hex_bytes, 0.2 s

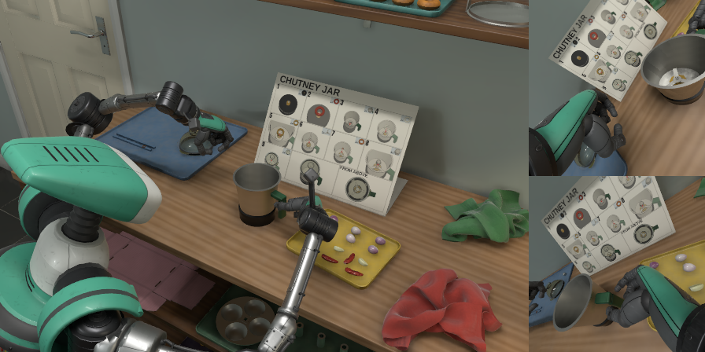R 49 785 976, -69 41 60, 72 28 63, 20, tips 15 23 124, 15 71 125, 7 43 74, -10 40 66, -21 39 59. L -139 752 1154, -2 100 5, -86 1 -51, 6, tips 17 -32 106, 18 -62 108, 6 -43 74, -10 -40 66, -21 -39 60. Base. Camera 878, 0 58 81, 100 0 0

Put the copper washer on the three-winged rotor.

800800800800800800CB78008008008008008008008008008008008008008008005788CF8C2815821A63ED680C80A7FF800800800800800800800800800800800800800800800
